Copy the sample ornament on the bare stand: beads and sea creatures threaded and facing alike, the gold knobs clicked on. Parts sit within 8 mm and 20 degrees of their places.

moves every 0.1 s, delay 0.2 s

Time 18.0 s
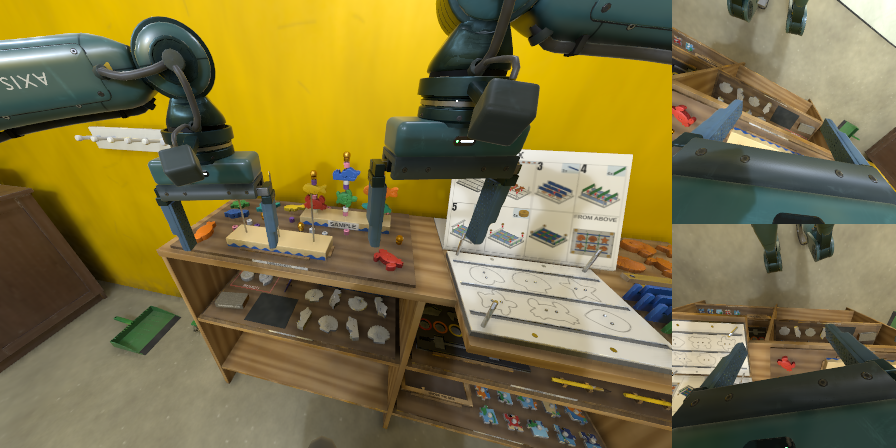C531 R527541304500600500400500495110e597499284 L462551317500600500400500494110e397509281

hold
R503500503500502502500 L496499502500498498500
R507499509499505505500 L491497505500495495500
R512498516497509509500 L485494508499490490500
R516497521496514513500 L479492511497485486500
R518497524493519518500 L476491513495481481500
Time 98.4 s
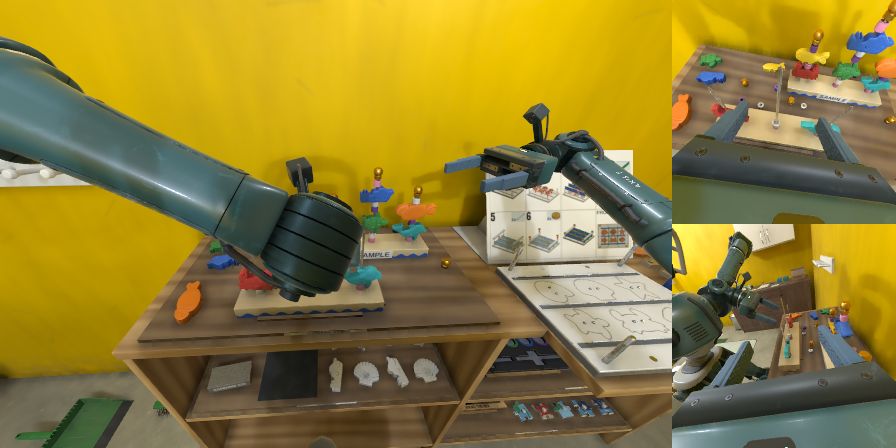C531 R559537350403516481480500598091e613551290 L488557328489562578599509507091e427495287

L461463499490498497500e455501471
L460462499489498497497e461505473
L459463499489497497500e467507476
L459465501489497497497
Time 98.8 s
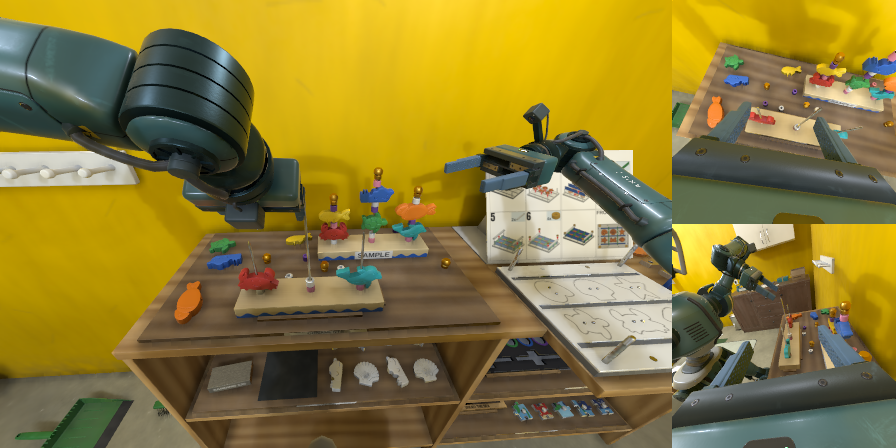C531 R559537350403516481480500598091e613551290 L471542327491573568600505508085e405495275

L457474507487497496500
L456487514484496496497
L461509522484496496500
L469527528486496497497
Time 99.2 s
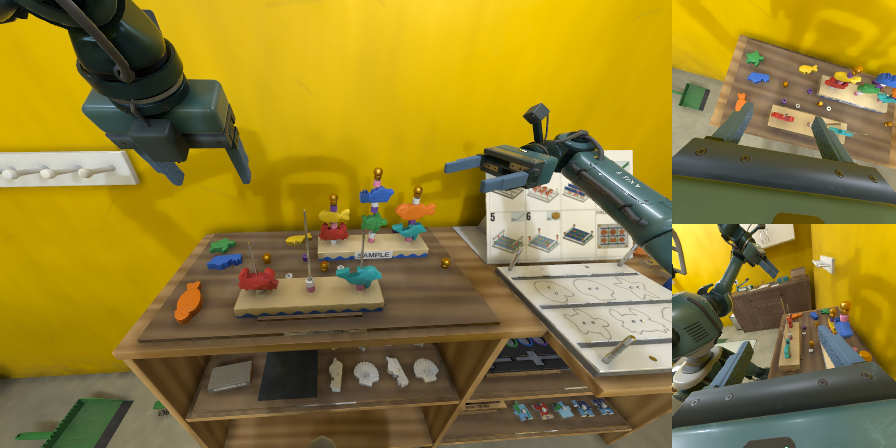C531 R559537350403516481480500598091e613551290 L453529329493585553599501512079e393499266

L475538531488497497500
L479542531489497498497
L480542530489497498500e504515518
L481542530490497498497e507514518
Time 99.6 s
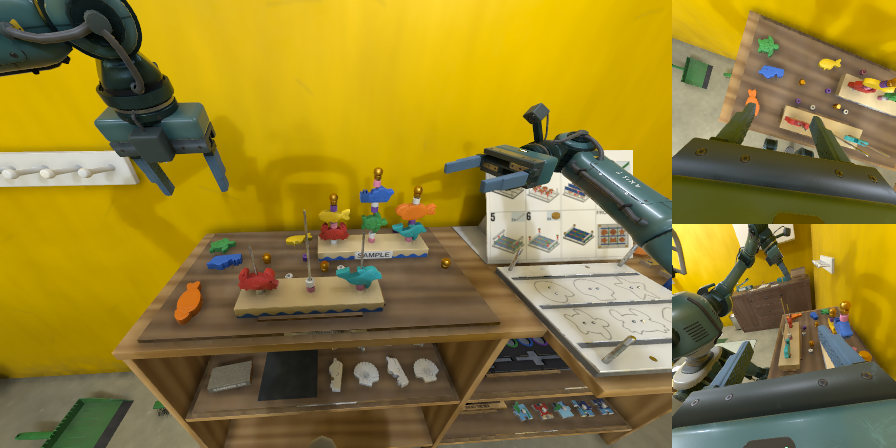C531 R559537350403516481480500598091e613551290 L441540340496594534599498517073e390506270

L480541531490497498500
L480542531490497498497
L480541531491498498500
L480542531492498499497
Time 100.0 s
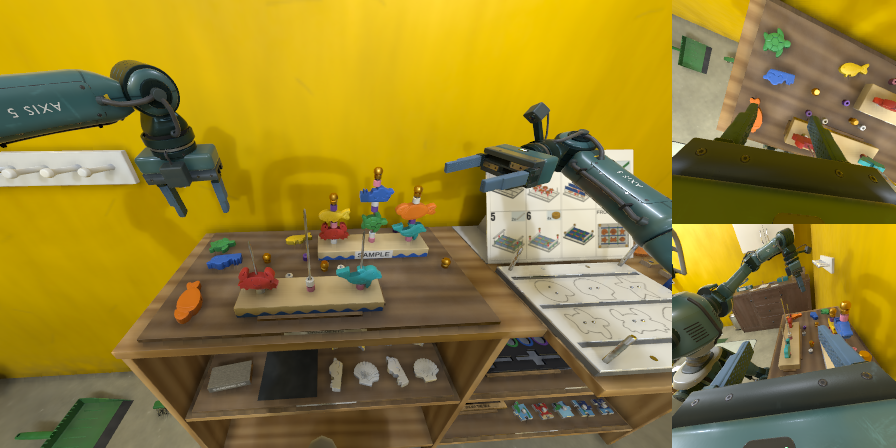C531 R559536350403516481480500598091e613551290 L432558353497598519598499521067e392513279

L481541531493498499500
L481540531494498499500
L482537529495498499500
L484533526495498500500
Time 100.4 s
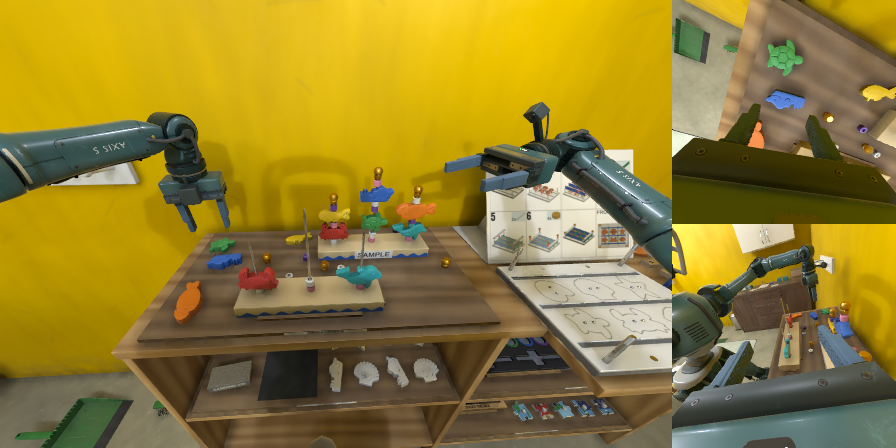C531 R559536350403516481480500598091e613551290 L425573364499600508597499524064e399522289

L489525519497499500500
L493516513499500500497
L496507507500500500500
hold
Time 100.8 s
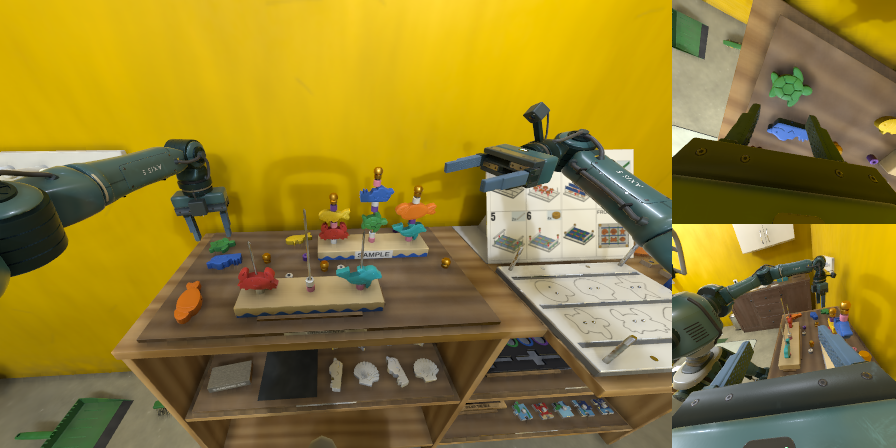C531 R559536350403516481480501598091e613551290 L417588375500600500596500526064e411532299

hold
hold
hold
hold
hold
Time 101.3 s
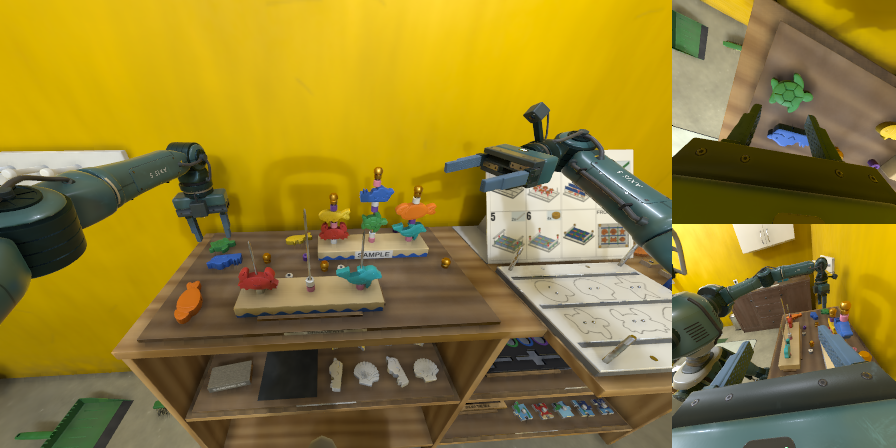C531 R559536350403516481480500598091e613551290 L417589376500600500596500527061e414534301

L500507500
L501515500500501500500
L501521500
L500521499
L499517499
L499512500
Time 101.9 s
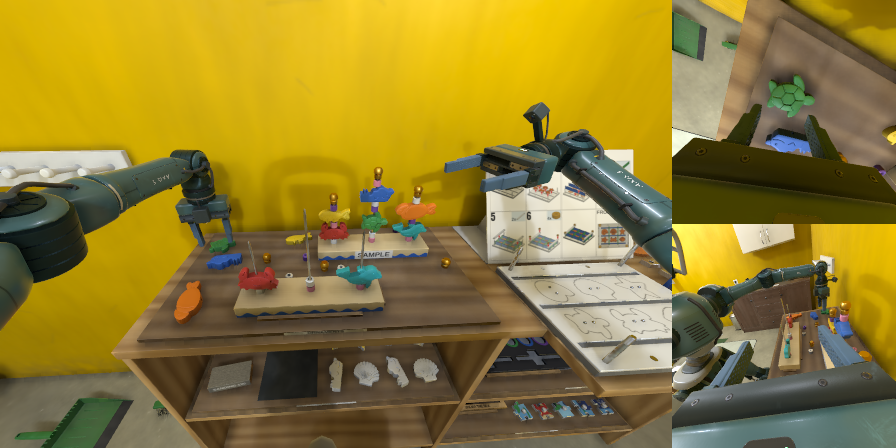C531 R559536350403516481480500598091e613551290 L417593376500600500597500526061e414537301

L500506501
L501503500
hold
hold
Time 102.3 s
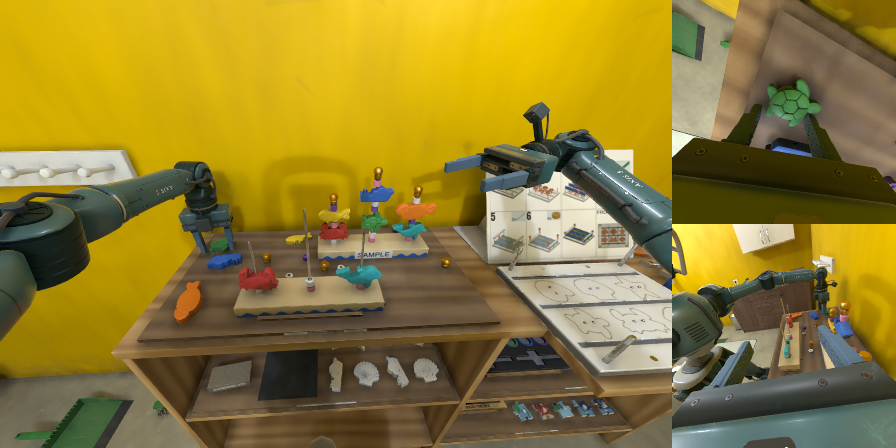C531 R559536350403516481480500598091e613551290 L417600376500600500597500526061e413539301

hold
L500500500500500500497
hold
hold
L500500500500500500497
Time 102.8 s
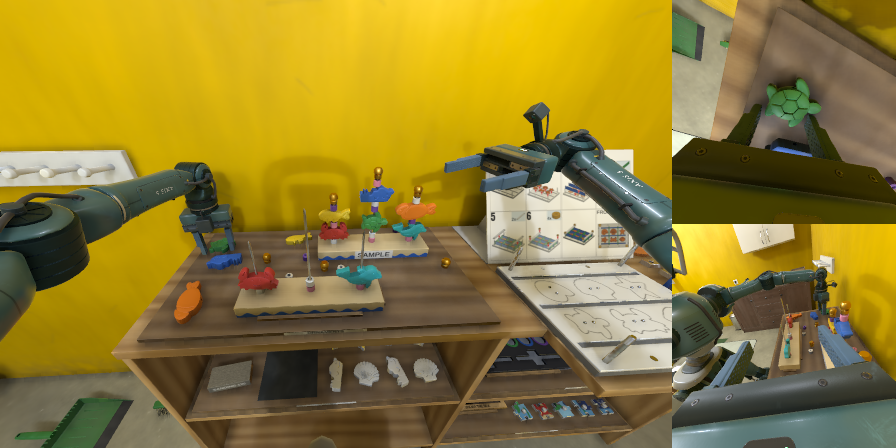C531 R559536350403516481480500598091e613551290 L417600376500600500597500526061e413539301

hold
L500500500500500500497
hold
L500500500500500500497
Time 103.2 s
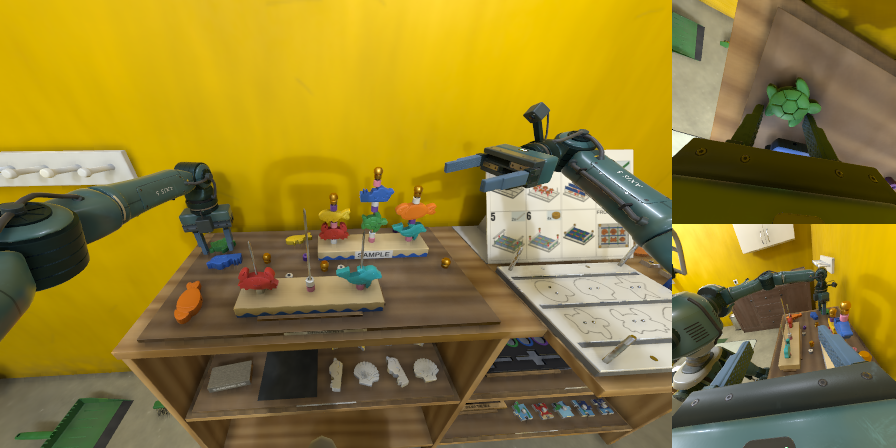C531 R559536350403516481480500598091e613551290 L417600376500600500597500526055e413539301

hold
L500500500500500500497
hold
L500500500500500500497
L500500500500500500497
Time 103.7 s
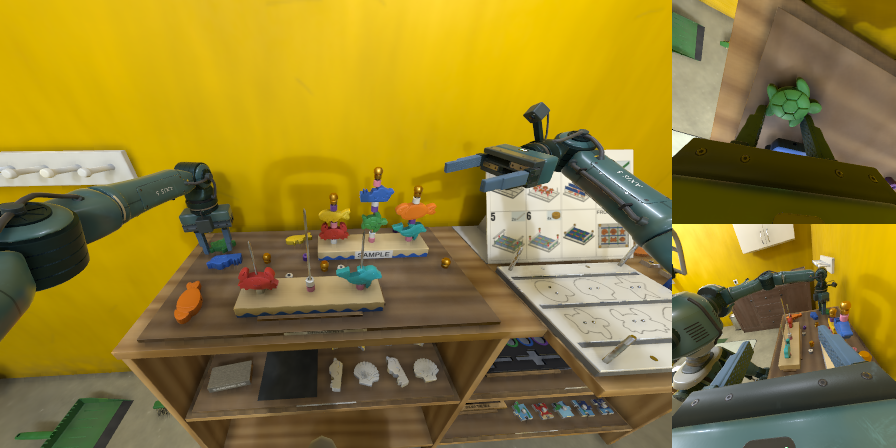C531 R559536350403516481480500598091e613551290 L417600376500600500597500526049e413539301

L500500500500500500497
L500500500500500500497
L500500500500500500497
hold
L500496500
L500488501
L501482501500494500500
L502481502500484500500
L502484502500475500500
L502488502500469500500
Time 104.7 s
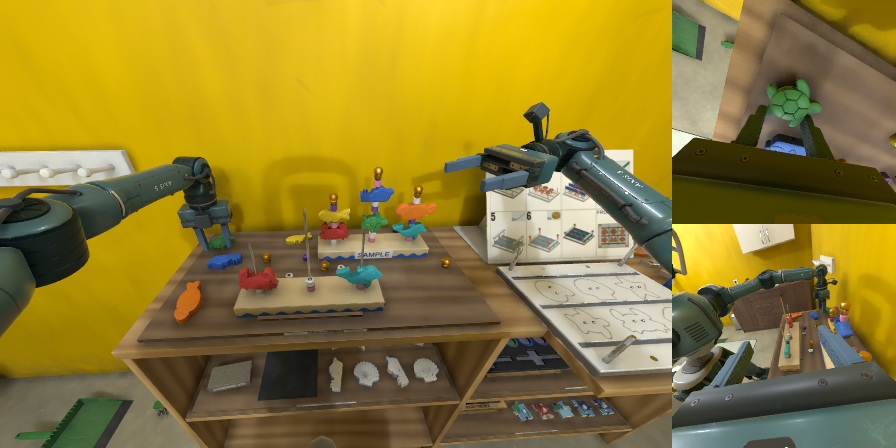C531 R559536350403516481480500598091e613551290 L417597376500600500596500526049e413537301

L503491502500467500500
L503492502500467500500
L502494502500466500500
L502496502500466500500
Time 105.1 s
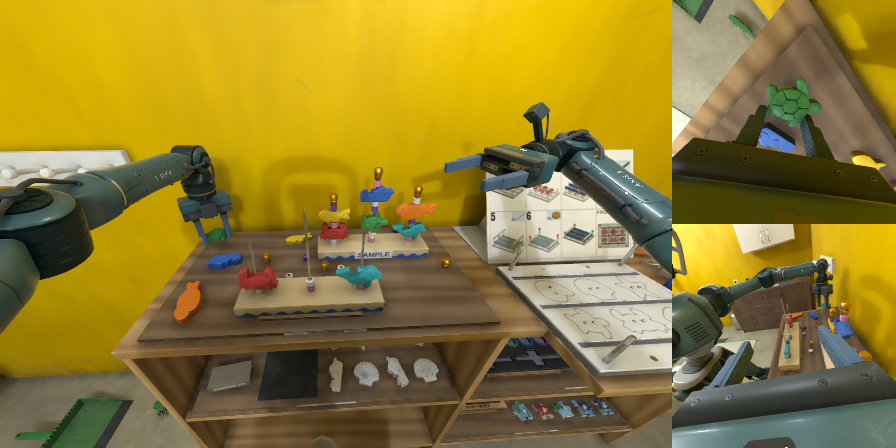C531 R559536350403516481480500598091e613551290 L418591377500600500576500565049e416535302

L502498502500466500500
L502500502500467500500
L502504502500467500500
L503507502500466500500
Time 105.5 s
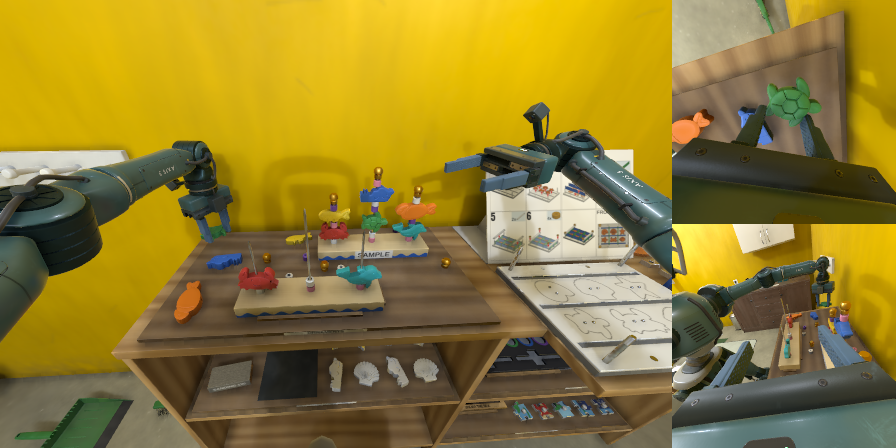C531 R559536350403516481480500598091e613551290 L419589378500600500537500593049e418535302

L503510502500468500500
L503512503500473500500
L502516503500482500500
L502519501500491500500
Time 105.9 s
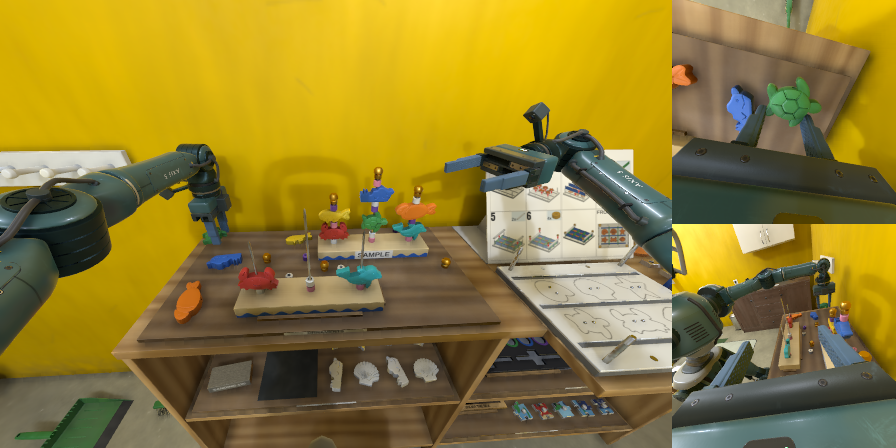C531 R559536350403516481480500598091e613551290 L420591379500600500490500599049e420536303

L501517500
L500513500
L500508500500501500513
L500503500
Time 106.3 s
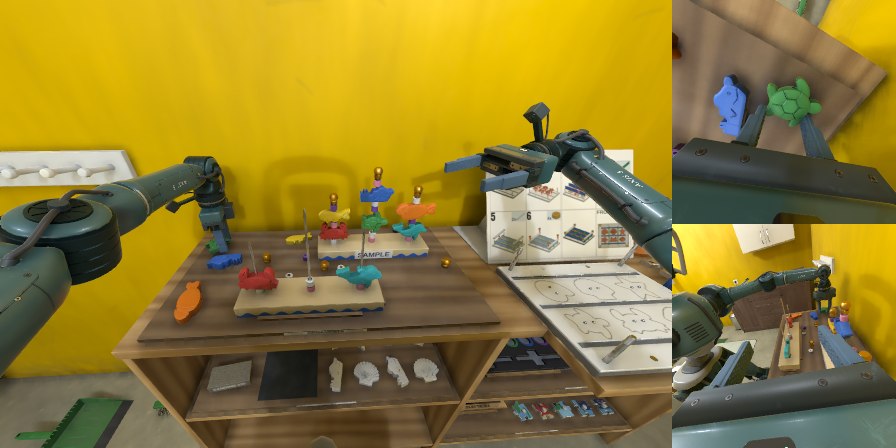C531 R559536350403516481480500598091e613551290 L421598379500600500473500596049e421540304

hold
hold
hold
hold
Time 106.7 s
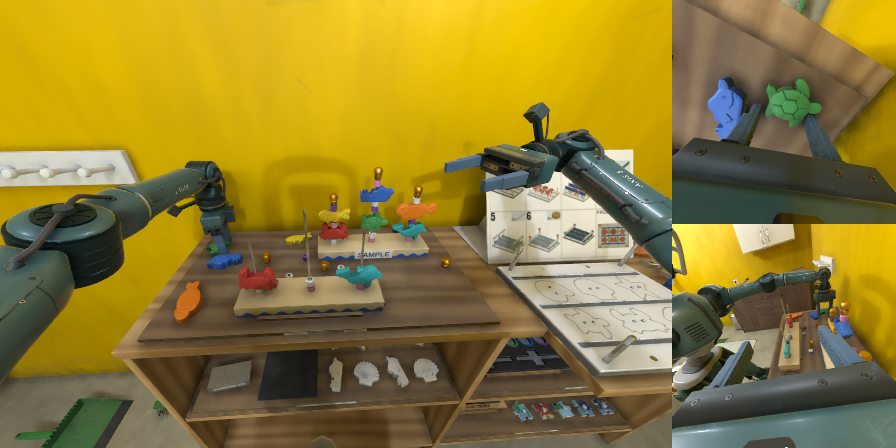C531 R559536350403516481480500598091e613551290 L421600379500600500473500596062e421541304

L500492500
L500484500500499499518
L501475500501499496500
L502473500502499492500
L501473501505498484500
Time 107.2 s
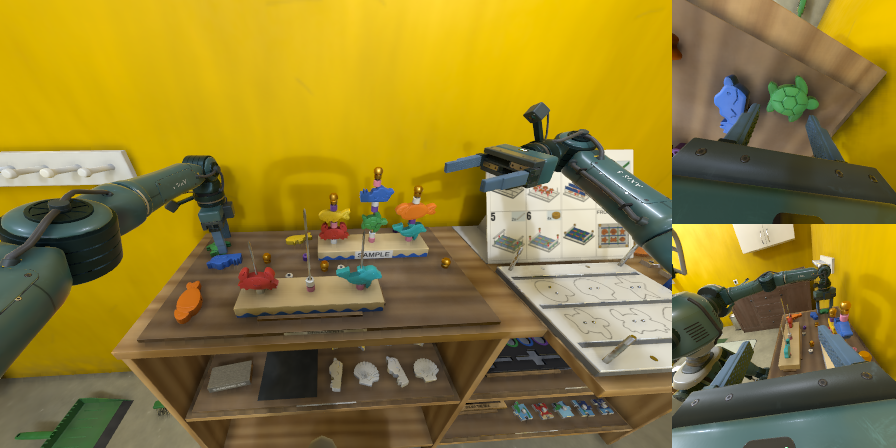C531 R559536350403516481480500598091e613551290 L421596379501600500473500596069e421540304

L498477502507497476500
L492487502508496473500
L487498501508496475500
L488506501506498482500
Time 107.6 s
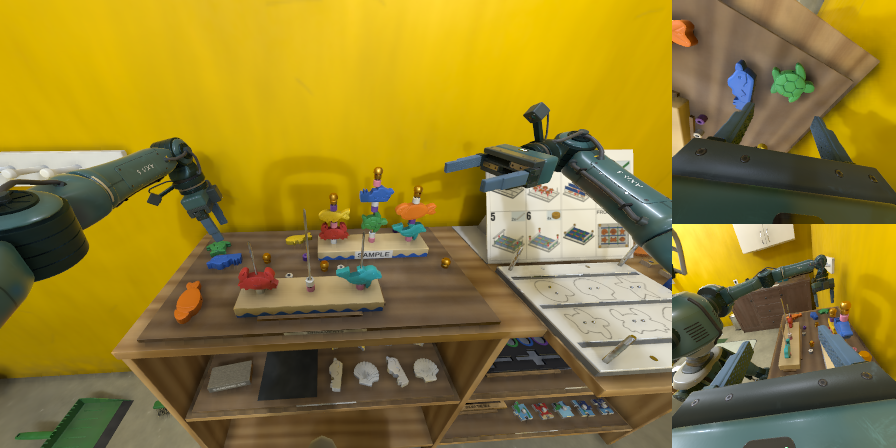C531 R559536350403516481480500598091e613551290 L421586380526596509470500595080e414536301

L493508501503499489500
L498506501501500495500
hold
hold
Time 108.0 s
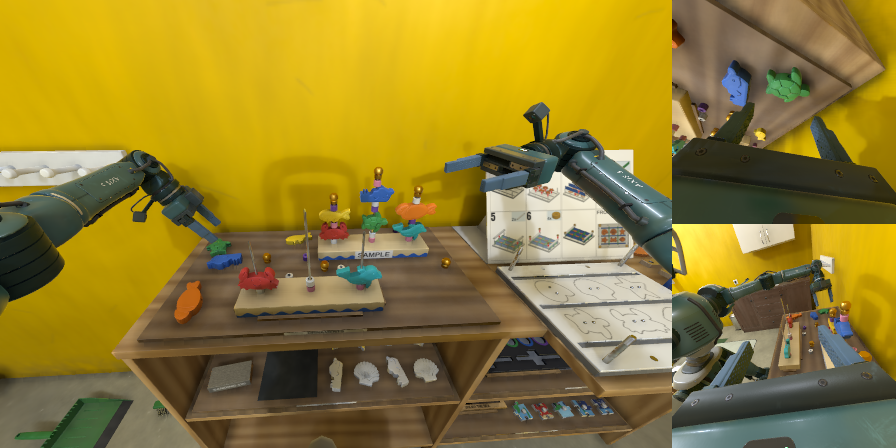C531 R559536350403516481480500598091e613551290 L417588380547587516466501594080e406541297

hold
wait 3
L500507500501499500500
L500515500
L499522500500499500500
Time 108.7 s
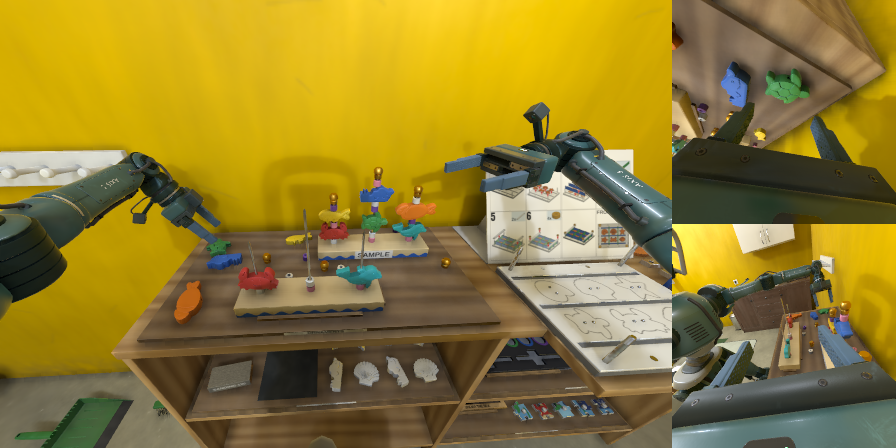C531 R559536350403516481480500598091e613551290 L416588380547587516467501594080e406541298

L500522501500499500500
L500518501
L500512500
L500507500
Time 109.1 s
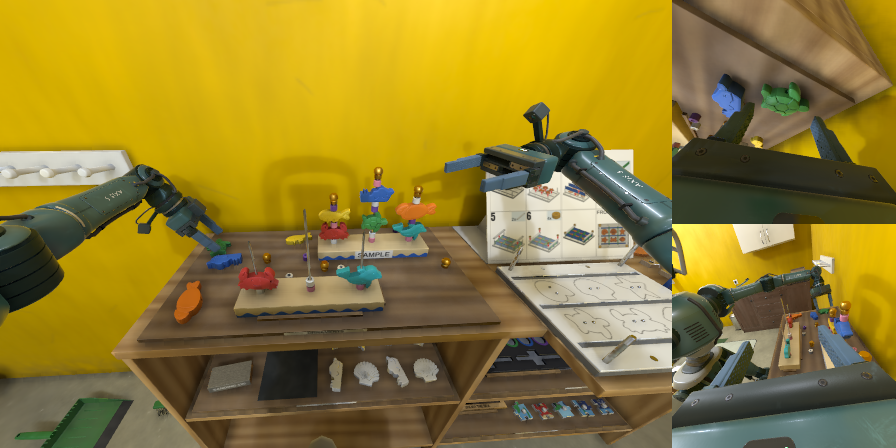C531 R559536350403516481480500598091e613551290 L416595380547586517465500594080e404545297

L500503500
L500501500
L500500500500500500497
hold
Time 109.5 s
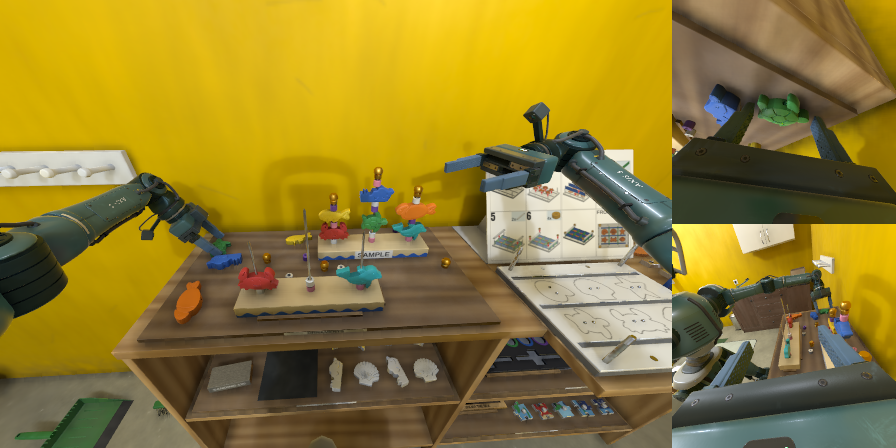C531 R559536350403516481480500598091e613551290 L416599380547586518465500594080e404547297

hold
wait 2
L500500500500500500497
L500500500500500500497
L500500500500500500497
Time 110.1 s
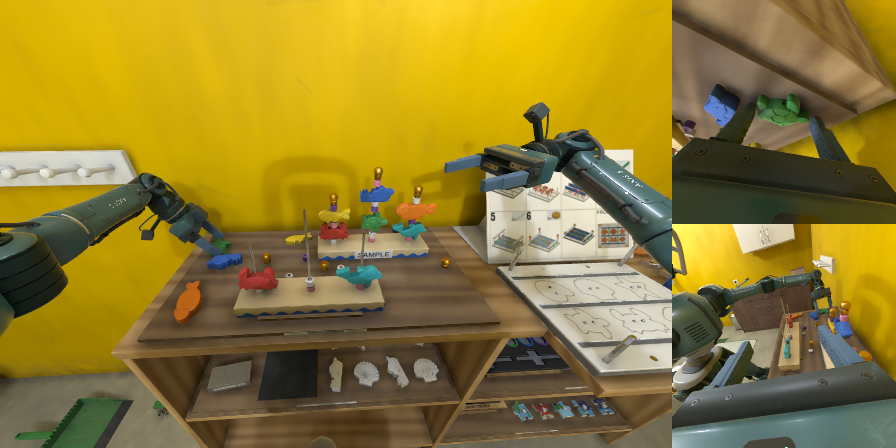C531 R559536350403516481480500598091e613551290 L416599380547586518465500594077e404547297

L500500500500500500497
L500500500500500500497
L500500500500500500497
L500500500500500500497
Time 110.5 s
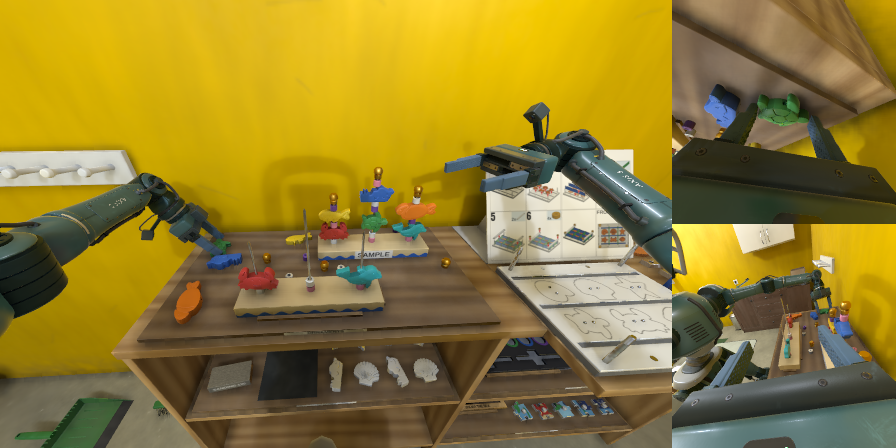C531 R559536350403516481480500598091e613551290 L416599380547586518465500594071e404547297

L500500500500500500497
L500500500500500500497
hold
L500500500500500500497
L500500500500500500497
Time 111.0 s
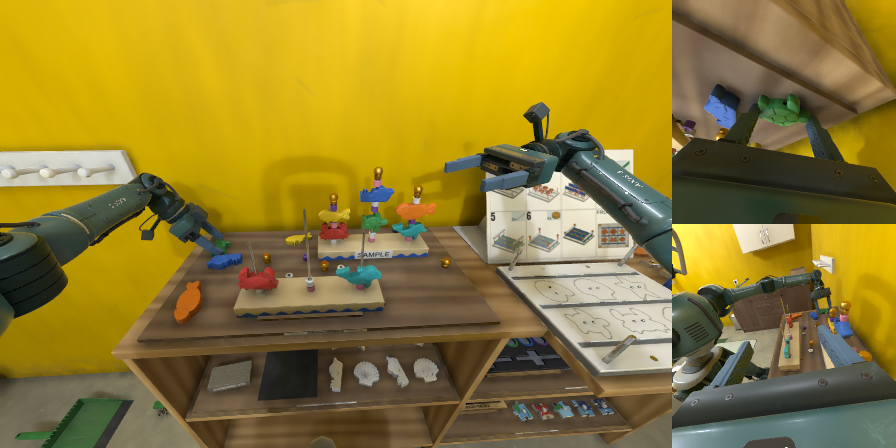C531 R559536350403516481480500598091e613551290 L416599380547586518465500594066e404547297

L500500500500500500497
L500500500500500500497
L500500500500500500497
hold
L500499500
L500492500500500500497
Re500501500 L500482500e497487499
L501472499504503502500
L504466498508506504500
L512469494511509505500
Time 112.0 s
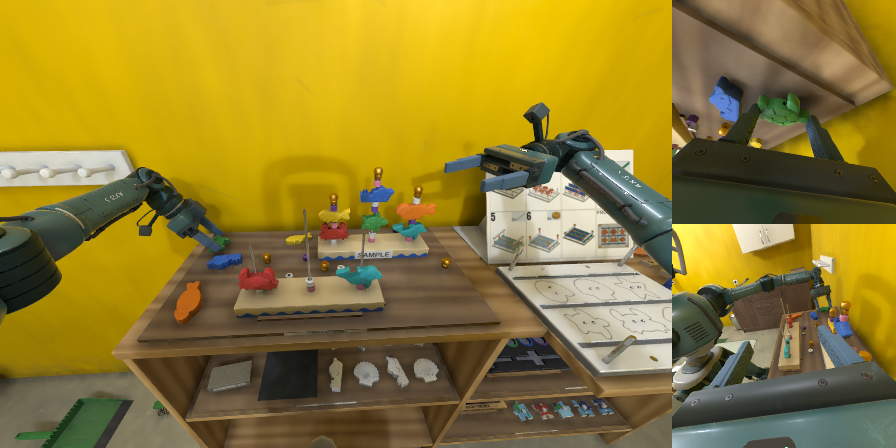C531 R559537350403516481480500598091e613551290 L416595380547586518465499594065e404545296

L522474490513510506500
L529477486515512508500
L535476483518515510500
L539475481520518513500
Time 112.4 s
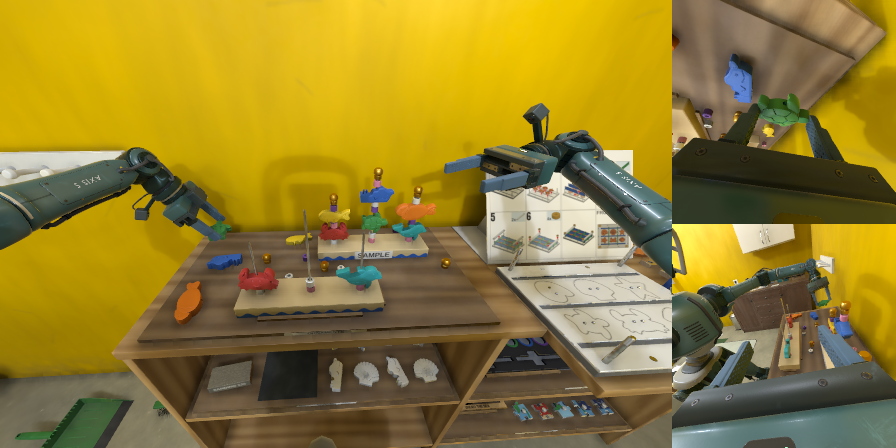C531 R559537350403516481480500598091e613551290 L423583378542586527479481596065e394537289

L539475480522519515500
L538475481522519517500
L536476482521519518500
L536476483520518520500
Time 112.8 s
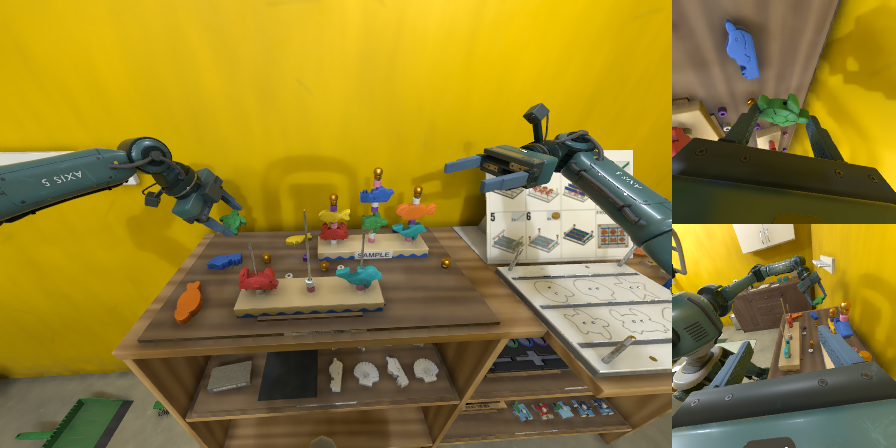C531 R559537350403516481480500598091e613551290 L438572370534584543509452587065e386530280

L535477484519518521500e506479498
L534477484518517522497e511476501
L533477484517516523500
L534476483517516524500
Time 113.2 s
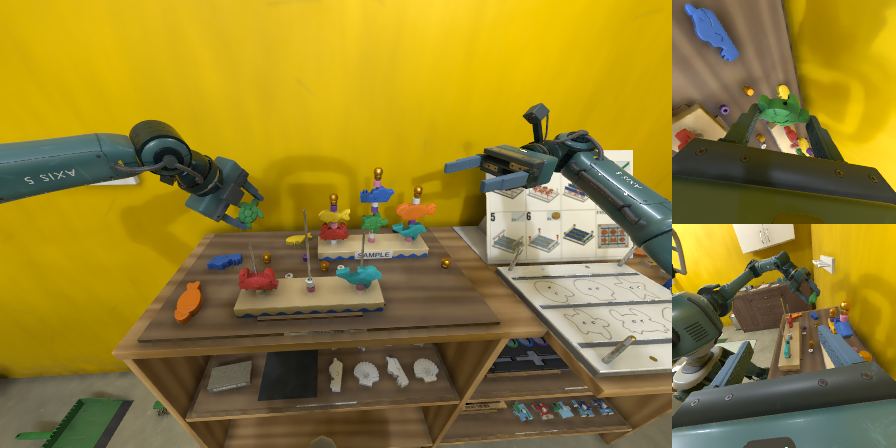C531 R559537350403516481480500598091e613551290 L451563364525578557542438567065e386523278

L534476483516515525500
L535475483515514526500
L537474482514513527500e534466506
L537473480513512527497
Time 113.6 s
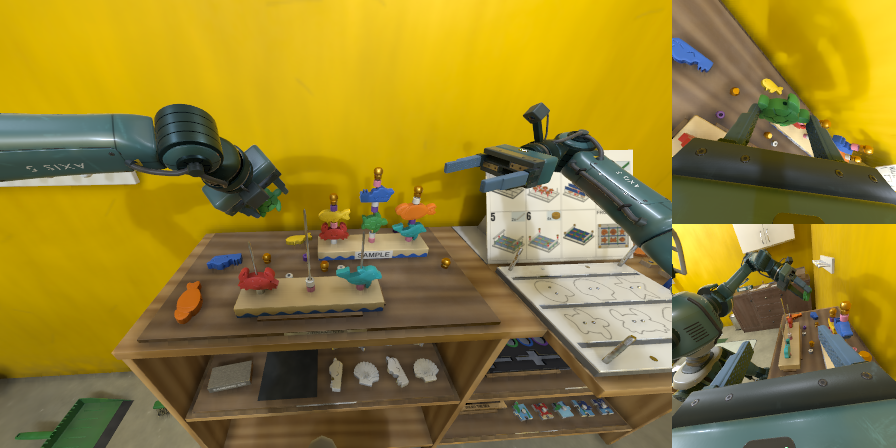C531 R559536350403516481480500598091e613551290 L467552356512568572579449535065e393512279

L536474478511511527500
L532477476509509524500
L524484472507507520500
L514490472506505515500
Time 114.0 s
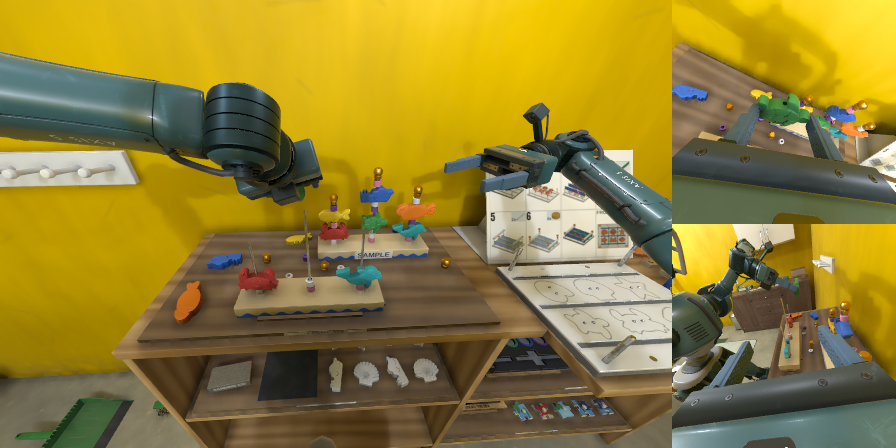C531 R559536350403516481480500598091e613551290 L483540348501557582597480513065e409499281

L506495477504503510500e512485491
L502498485502501505500
L500501493500500502500
hold
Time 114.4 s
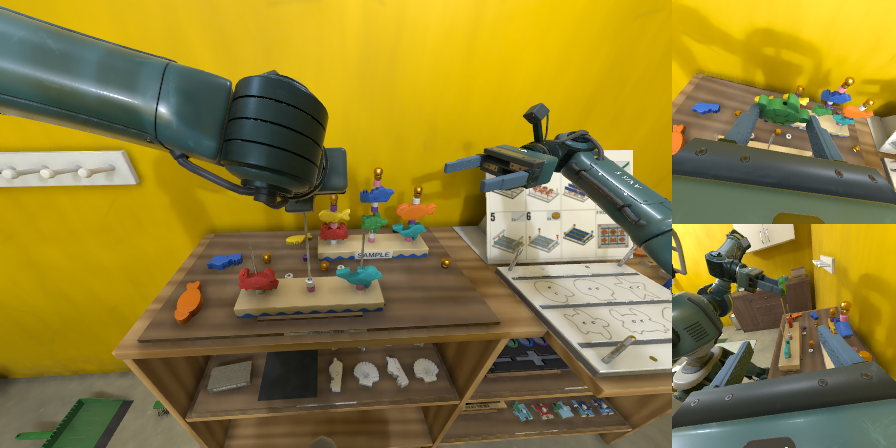C531 R559537350403516481480500598091e613551290 L488537337496550586600499506065e418490279

hold
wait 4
L500500499
L499501497
L499501495500500501500
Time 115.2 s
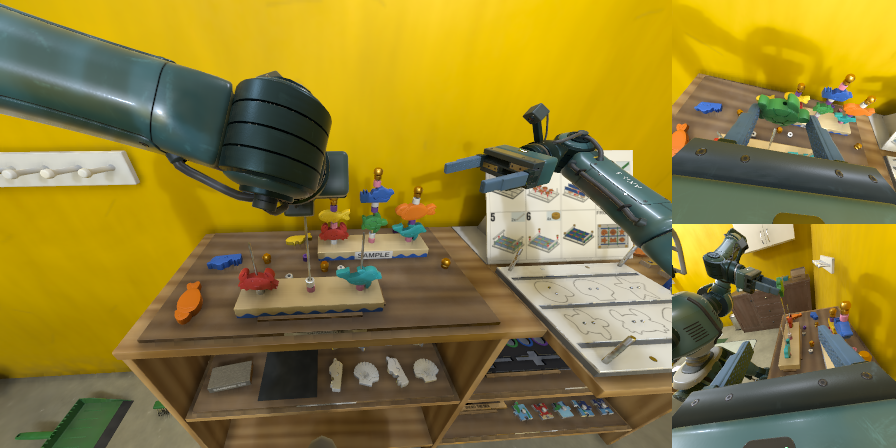C531 R559537350403516481480500598091e613551290 L488537336495550586600500506065e419489278

L498502495499500501500
L499503496499500501500
L499505498
L500506499
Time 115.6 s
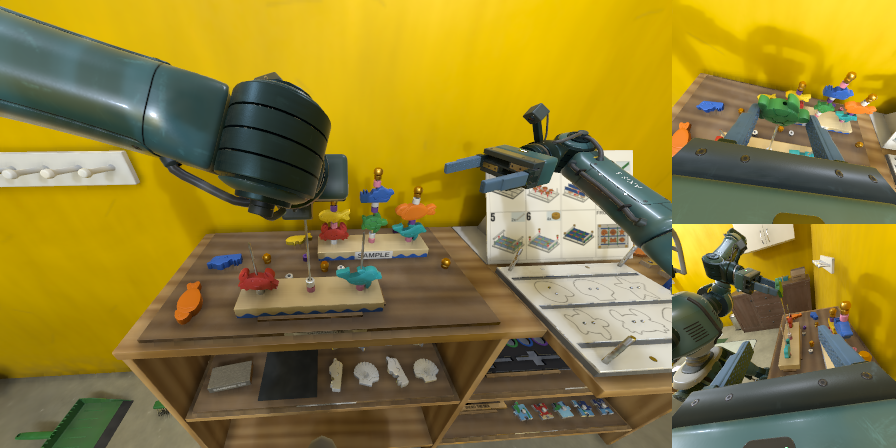C531 R559537350403516481480500598091e613551290 L488537335495551586600501506065e419489278

L500506500
L500506500
L500506500
L500506500
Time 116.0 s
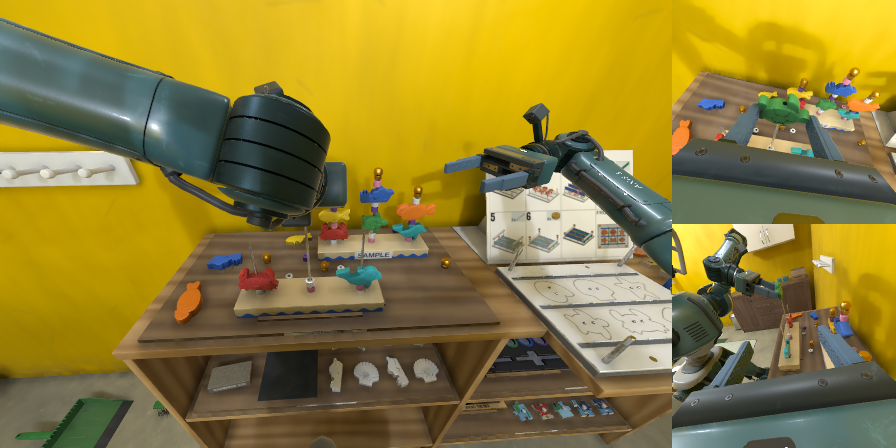C531 R559537350403516481480500598091e613551290 L488540334494551586600501506065e419490278

L500505500
hold
L500500500
hold
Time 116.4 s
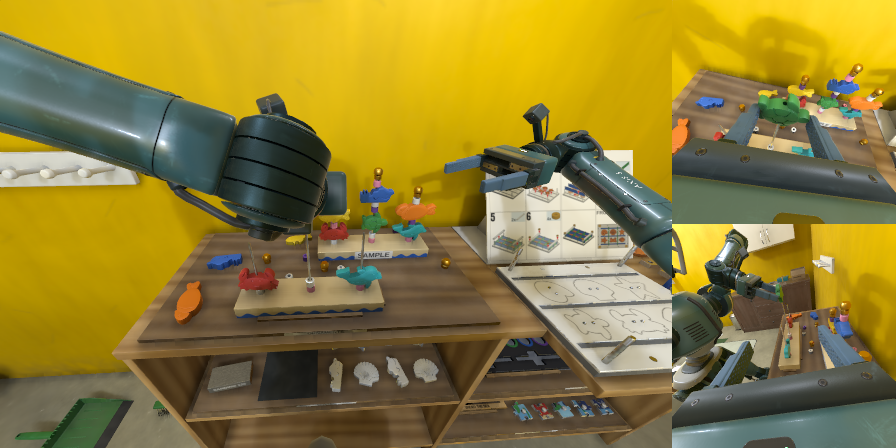C531 R559537350403516481480500598091e613551290 L488542334495551586600501506065e419490279

hold
L500506500
L500512500
L500516500
L500517500e504503505
L500516500e505503505
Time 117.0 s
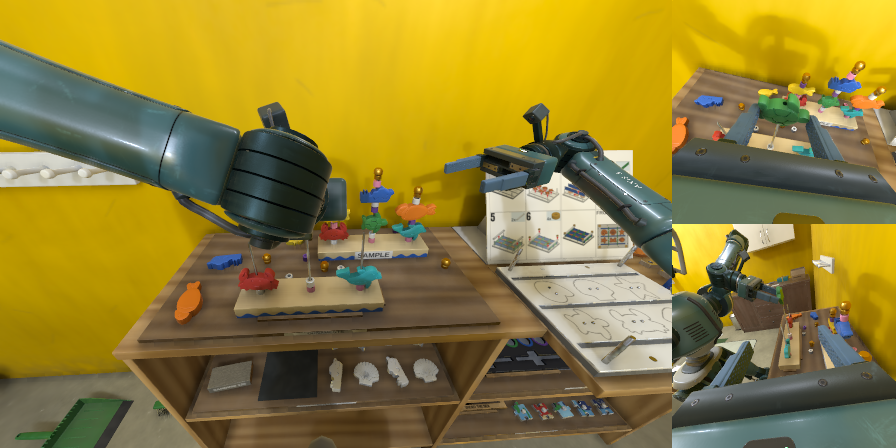C531 R559537350403516481480500598091e613551290 L488545334494551586600501506065e420491280

L500516500e504504506
L500518500e504506507
L500521500e505507509
L500526500e507510512
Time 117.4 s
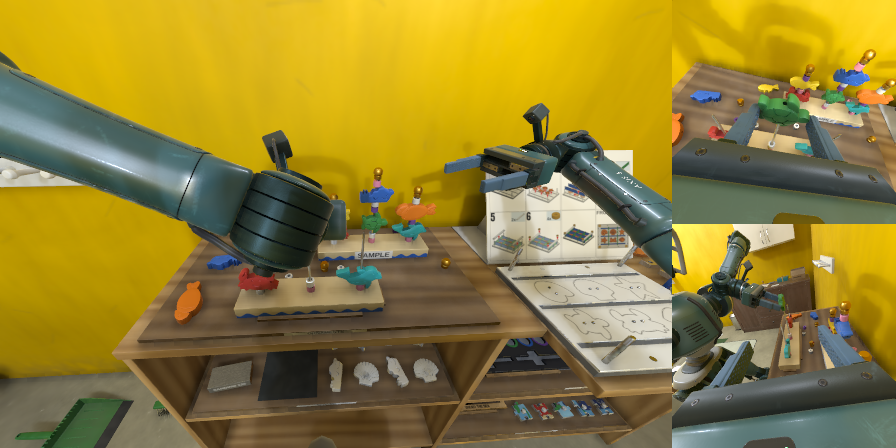C531 R559537350403516481480500598091e613551290 L488551334494551586600501506065e422493283

L500531500e509513514
L500534501e511515515
L500534500e511516516
L500531500e510515514
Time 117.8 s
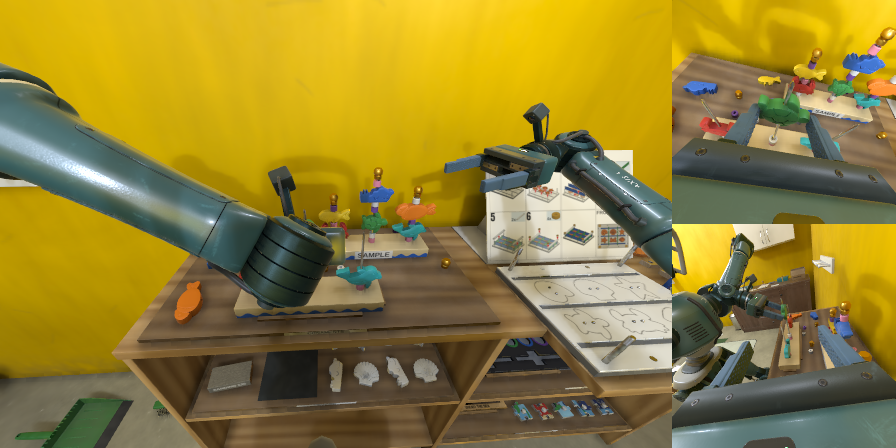C531 R559536350403516481480500598091e613551290 L488560334495551586600501506065e425497288

L500528500e509514512
L500520500e507511509
L500513501500500500510e504507506
hold
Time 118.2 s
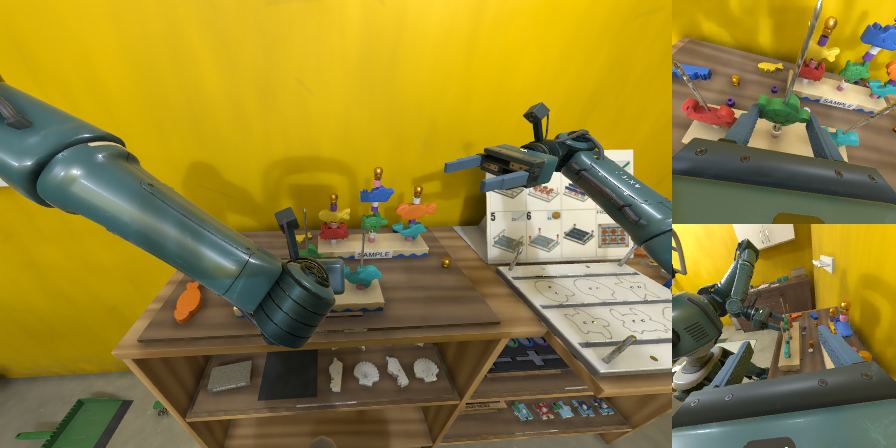C531 R559536350403516481480500598091e613551290 L488575334495551586600501506065e429503293

L500502500
hold
hold
hold
L500496493
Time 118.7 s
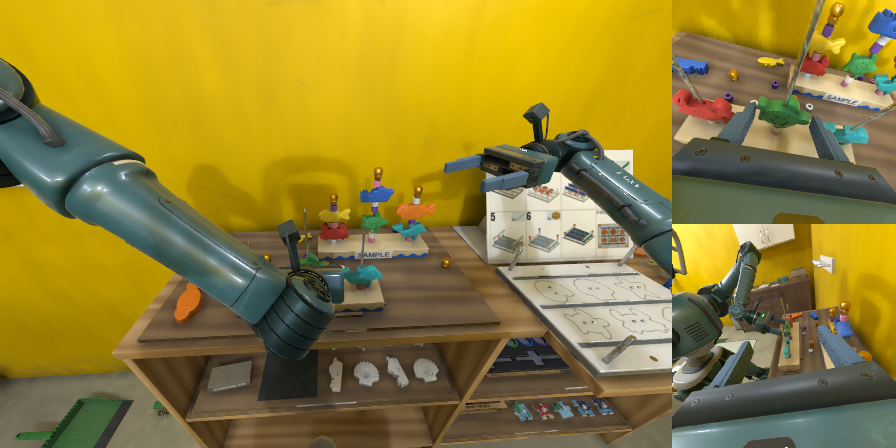C531 R559536350403516481480500598091e613551290 L488579334495551586600501506075e431505295

L500490485500500500497
L501482481
L501475483500500500497
L501464489e489478482
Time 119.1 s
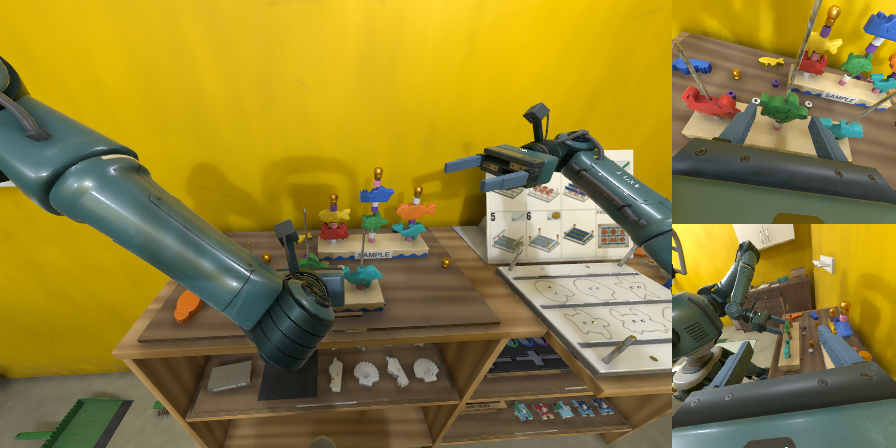C531 R559536350403516481480500598091e613551290 L488576330495551586600501506072e430504294

L500455496500500500497e483475477
L499449502e480477475
L498449507499501500497e477483476
L496455519497504501500
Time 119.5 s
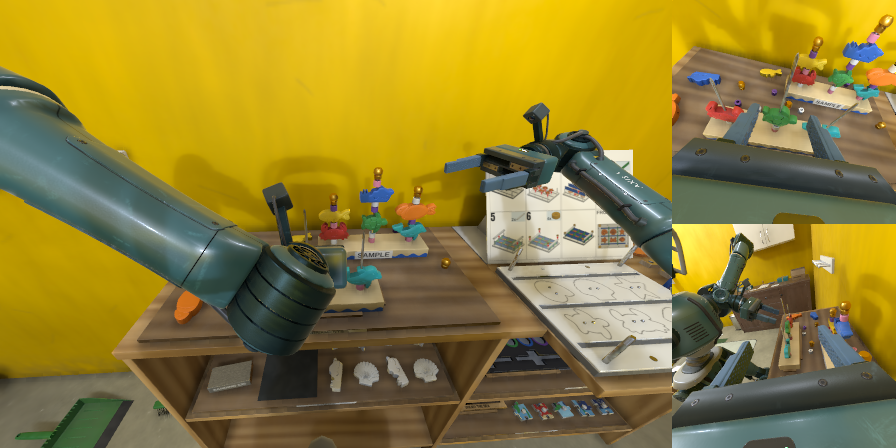C531 R559536350403516481480500598091e613551290 L488560327495551586600501505067e426496287

L494465531495508503497
L492479543492514505500
L492493548490520506497
L493508547488525506500e474526507
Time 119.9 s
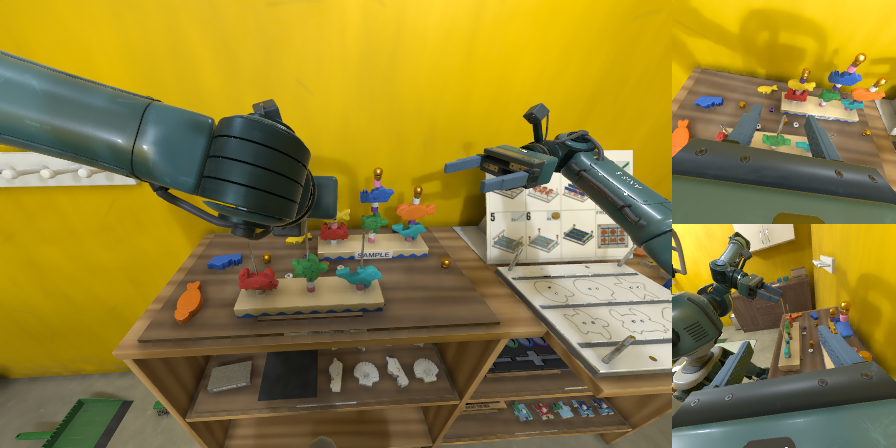C531 R559537350403516481480500598091e613551290 L486543336500556583600504497061e415493280

L494519544488529507497
L495530537489531506500
L496539529490532505497
L498546521491532503500
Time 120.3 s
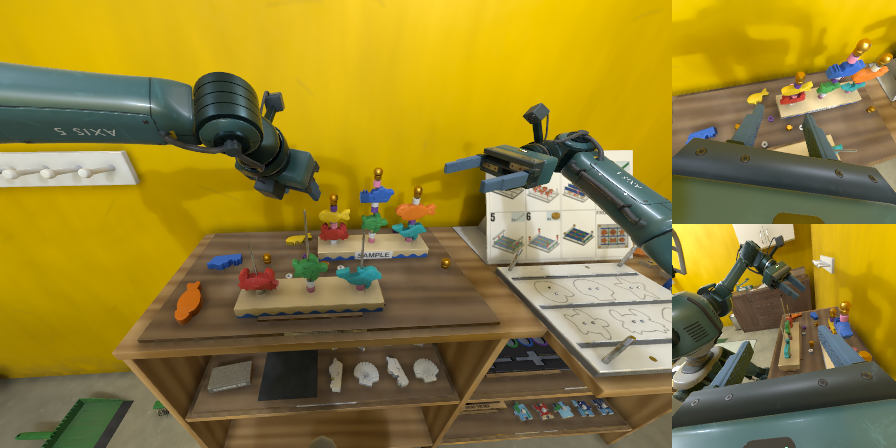C531 R559537350403516481480500598091e613551290 L483547355522570568591509460055e404503282

L500550515493530502497
L499552513495527500500
L499550512496525499497
L498545510498521499500
